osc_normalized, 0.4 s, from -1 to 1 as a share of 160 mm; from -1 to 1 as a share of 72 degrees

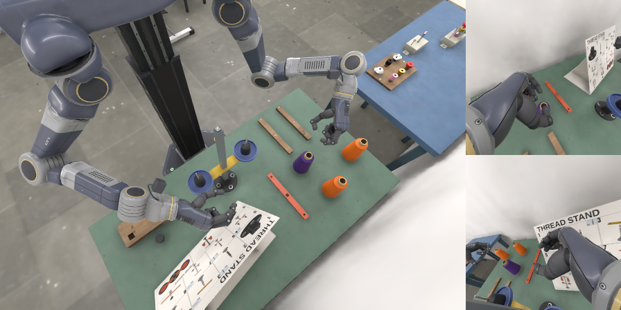R 452 -99 267, 0 89 -45, 100 -1 -1, 36, tips 15 21 124, 24 72 125, 6 72 125, -10 40 66, -21 39 60. L 455 274 222, -16 -59 -79, -96 26 0, 20, tips 17 -23 106, 17 -71 108, 6 -44 75, -10 -41 66, -22 -39 60. Base. Camera 579 -160 900, -33 23 -92, 61 79 -1

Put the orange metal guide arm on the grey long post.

[-0.001, -0.002, 0.000, 0.000, 0.000, 0.000, 0.26, 0.000, 0.000, 0.000, 0.000, 0.000, 0.000, 0.000, 0.000, 0.000, 0.000, 0.000, 0.000, 0.000, 0.000, 0.000, 0.043, -0.080, 0.000, 0.010, -0.013, -0.033, 0.59, 0.000, 0.000, 0.000, 0.000, 0.000, 0.000, 0.000, 0.000, 0.000, 0.000, 0.000, 0.000, 0.000, 0.000, 0.000, 0.000, 0.000, 0.000]
